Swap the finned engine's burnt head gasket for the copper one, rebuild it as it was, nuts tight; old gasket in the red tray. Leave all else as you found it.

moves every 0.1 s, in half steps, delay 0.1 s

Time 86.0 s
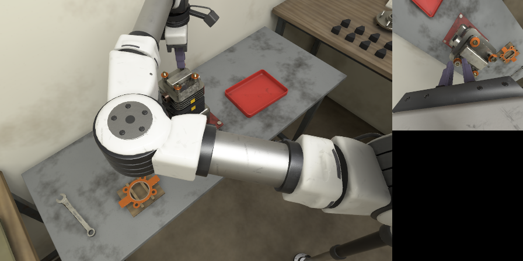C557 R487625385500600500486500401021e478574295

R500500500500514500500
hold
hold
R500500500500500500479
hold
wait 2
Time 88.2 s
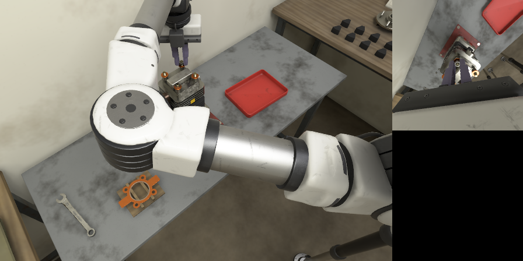C557 R487625385500600500600500507012e479568295

R500498503501388498500e503488500
R499498502501388498500
R499498502501388498500
R499496502501388498500
R499496502501388498500
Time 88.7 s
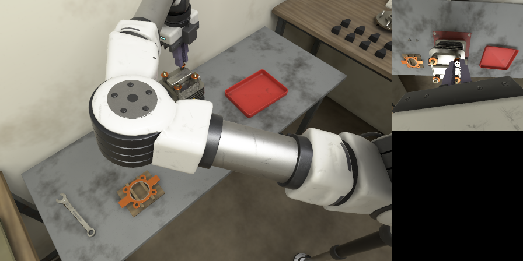C557 R487625385500600500550500587012e479564295

R499496502501388498500
R499496502501388498500e504482501
R499496502500386500500
R499498502500386500500
R499500502500394500500
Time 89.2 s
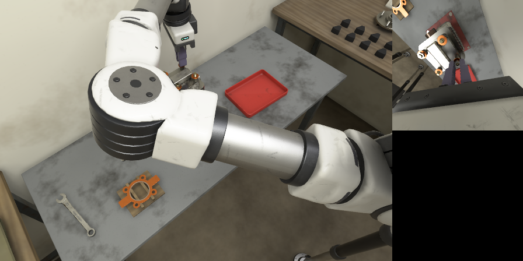C557 R487625385500600500447500585012e481558295

R500500500501432498500
hold
R500500500500496500500
hold
hold
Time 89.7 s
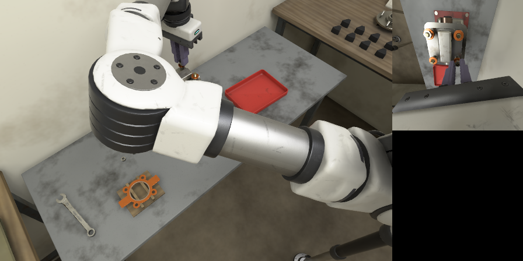C557 R487625385500600500418500557012e482556295

R500488500
R498476496500502500500
R485466480500516500500
R467466461500534500500
R445478438500554500500
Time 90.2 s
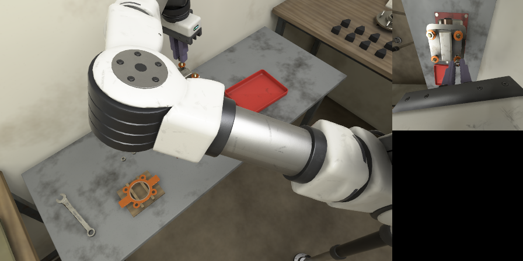C557 R485620383500600500422500563012e482554291

R432492422499568502500e489522424
R427500413499576502500
R425502414499578502500
R425502414499578502500
R427506415499580502500
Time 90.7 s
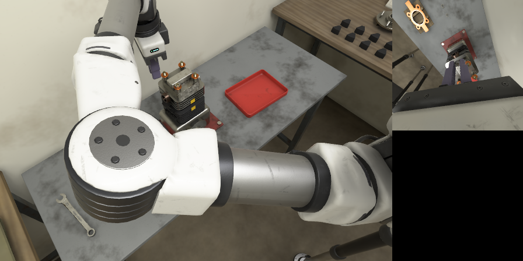C557 R470618365500600501466499594012e481558275

R432518419499584502500
R438534427499588502500
R450558441499590502500
R463576457499590502500
R477594474499588502500
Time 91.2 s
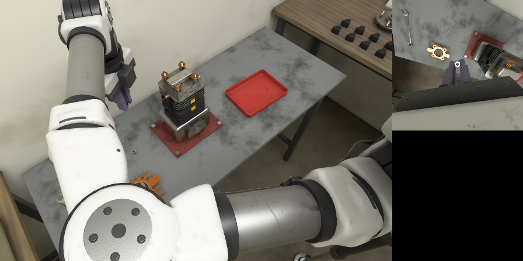C557 R454624346500600500538500593012e481567259

R487606487499584502500
R495612496499580502500
R499614502500578500500
R500612500500576500500
R500612500502576501500
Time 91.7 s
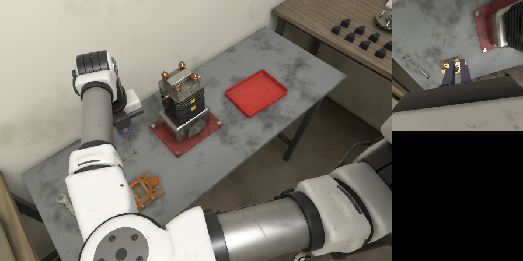C557 R451654343501600500593500538012e480585258

R500610500500576503500
R500608500499574502500
R500590500499560502500
R500568500500544500500
R498544499502524501500
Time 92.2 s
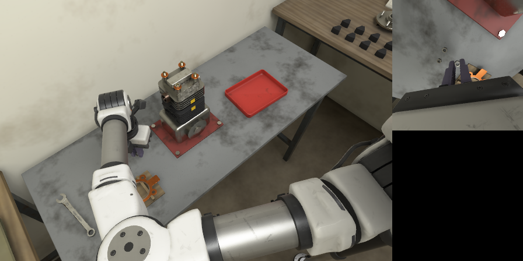C557 R451678343500600500599500483012e480595260

R498530499
R498522499500502500500
R500520500500500500510e502518504
R502514501
hold
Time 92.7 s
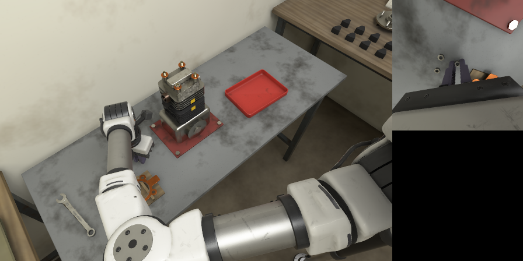C557 R451686343500600500596500472012e480600261

hold
hold
hold
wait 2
R499482502500510500500
R499462502500522500500
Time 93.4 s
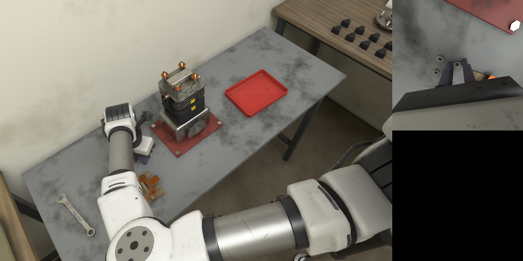C557 R451687343500600500596500472022e480599261

R500430500500538500500
R501410498500550500500
R500392500500558500500
R500388500498562499500
R502386501500564500500
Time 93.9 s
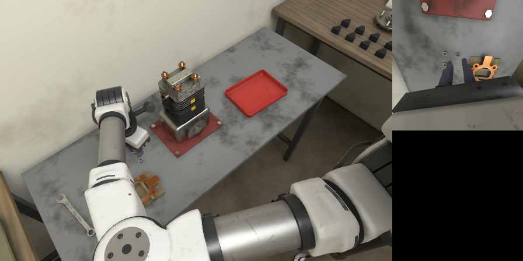C557 R451666343500600501578501437022e480586258

R500388500499564502500
R501388498499564502500
R502388501498564499500e505454497
R503388503498566499500
R509390508500568500500
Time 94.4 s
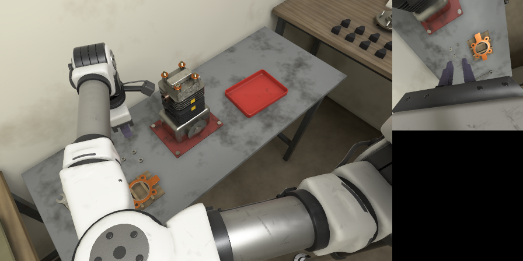C557 R451638343500600500532500405022e481573257

R531400520500576500500
R553418533500582500500
R575450548499582502500
R587478558499576502500
R595496561500570500500
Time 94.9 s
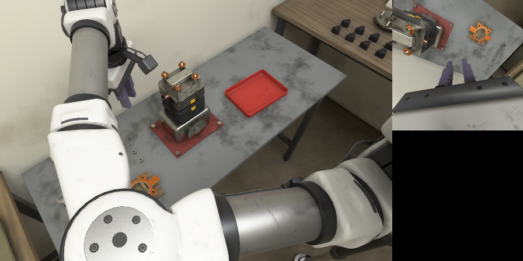C557 R460618349500600501473501404022e481566260

R593506560498564499500
R585512553500556500500
R572518548500548500500
R547528531500530500500
R521536515500514500500
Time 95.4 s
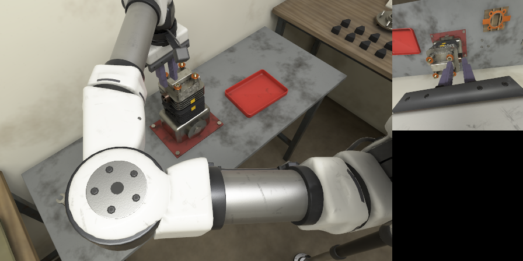C557 R483620364500600500425500434022e478568274

R505534504
R500526500500500500478
hold
hold
R500500500
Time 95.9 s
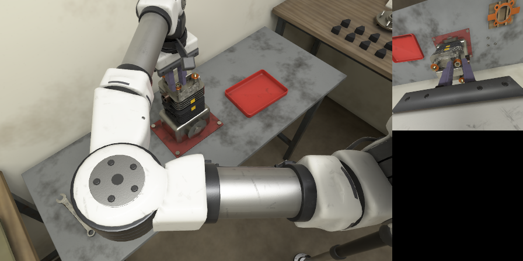C557 R485626365500600500423500436022e478570274

hold
hold
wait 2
R500500500501456498500
R500500500501410498500
R500500500501386498500
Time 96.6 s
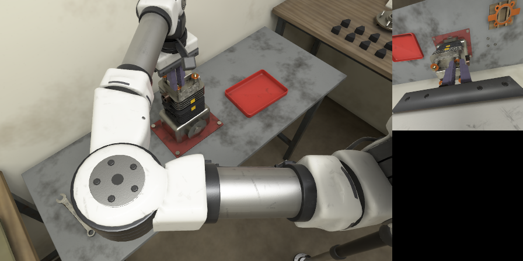C557 R485626365500600500436500423012e478569274

R500500500501384498500
R500500500501384498500
R500500500501382498500
R500500500501384498500
R500500500501384498500
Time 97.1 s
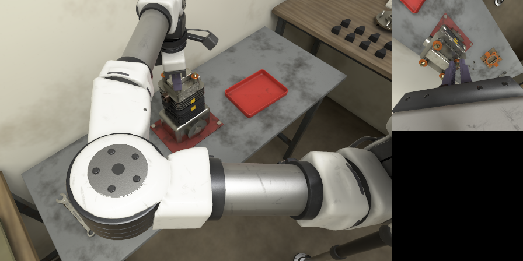C557 R485626365499600500522500402012e479565274

R499500502501384498500
R499500502501384498500
R499500502501384498500
R499500502501384498500
R499500502501382498500
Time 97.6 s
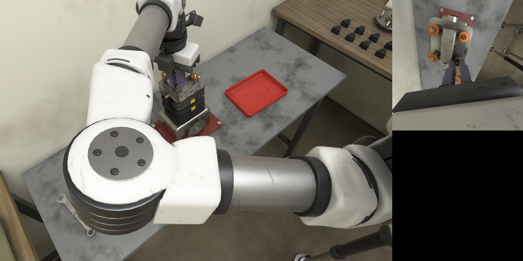C557 R485626364500600500597500476012e481557274

R499500502501382498500e500500500
R499500502501384498500e498504499
R499500502501384498500
R499500502501384498500e498504499
R499500502501384498500e497510497
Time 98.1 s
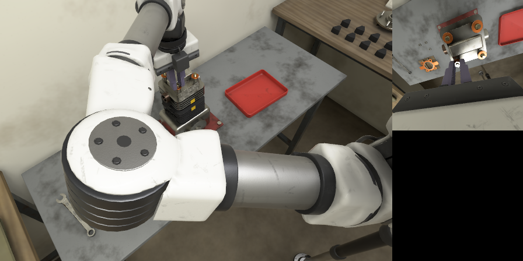C557 R485626364500600500578500563012e482555275

R499500502501384498500
R499500502501384498500e498504499
R499500502500382500500e497508500
R499500502500382500500
R499500502500384500500e499504502
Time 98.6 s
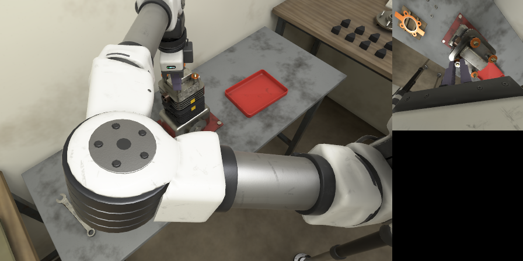C557 R485626364500600500488500599012e481557274

R499500502501392498510
R499500502501428498509e498506499
hold
R502500501
R500500500500508500500
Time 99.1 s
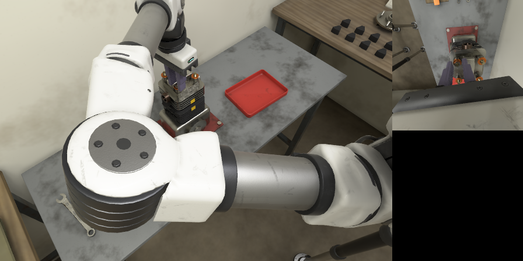C557 R485626365500600500425500566022e481557275

R500500500500544500500
R500500500500586503500
R500500500500610503500
R501500498499616502500
R500500500499616502500
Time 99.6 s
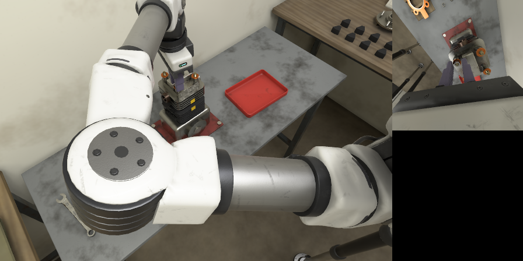C557 R485626365500600500465500594021e480560274

R500500500499616502500
R500500500500616500500
R500500500500616500500
R500500500500614500500e494526501
R500500500499614502500
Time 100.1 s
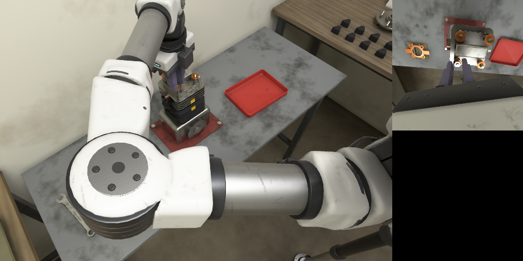C557 R485626365500600500561500579021e479565274

R500502500500616503500
R500500500502616501500
R501500498500616500500
R500500500499616502500
R500502500499616502500
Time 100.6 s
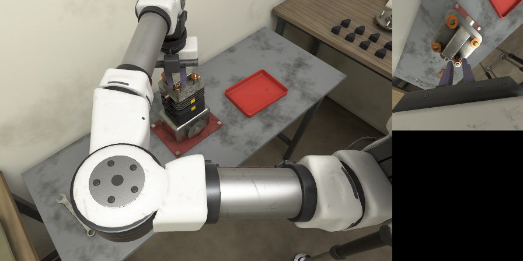C557 R485626365500600500600500491021e478571274

R500500500499614502500
R500500500500614500500
R500500500500616500500
R498500499499616502500
R500500500500616503500e497522503
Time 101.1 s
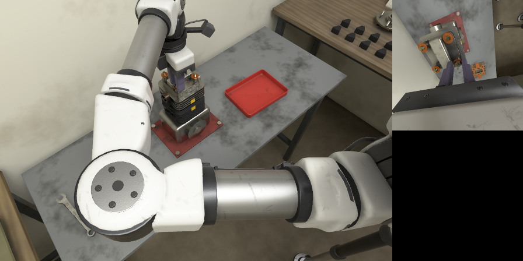C557 R485626365500600500546500411021e477574274

R500500500502616501500
R500500500500616500500
R500502500499614502500
R500500500499614502500
R500500500499616502500
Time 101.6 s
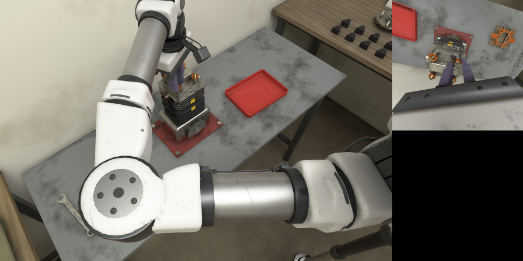C557 R485626365500600500450500414021e477579275

R500500500499608502479
R500500500500570500500
R500500500500530500500
hold
hold
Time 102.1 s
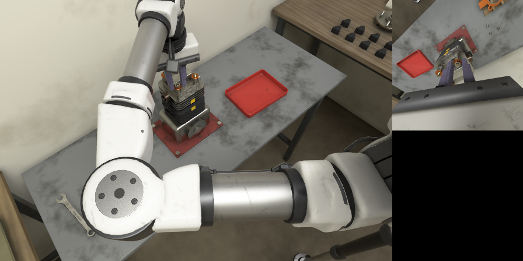C557 R485626365500600500405500468021e477580275

hold
R500500500500492500500
R500500500500454500500
R500500500501414498500
R500500500501390498500
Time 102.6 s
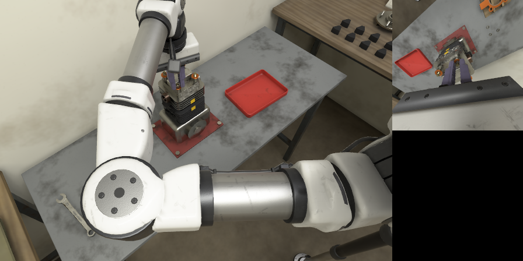C557 R485626365500600500413500450012e477579275

R500500500500386500500e500496500
R500500500500384500500
R500500500501384498500
R500500500501384498500
R500500500501384498500
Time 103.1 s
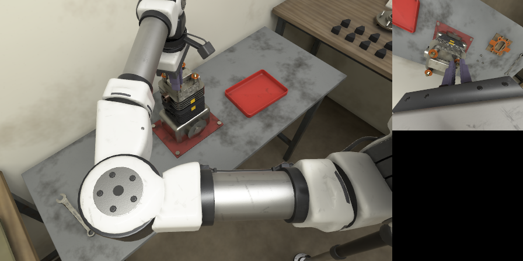C557 R485626365500600500485500401012e477577275

R500500500501384498500
R500500500501386498500
R500500500501386498500
R500500500501384498500
R500500500501384498500
